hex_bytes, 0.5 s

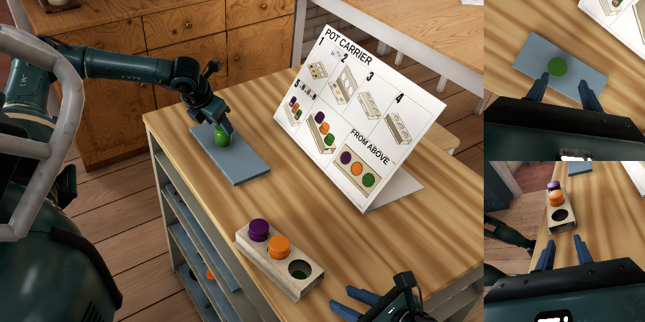R 191 714 405, -55 50 67, 77 1 64, 36. L -55 668 866, 31 89 32, 74 -1 -67, 58. Camera 769, 0 68 74, 100 0 0

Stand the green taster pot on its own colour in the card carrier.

800800800800800800ABD84A77B8288707E4733799
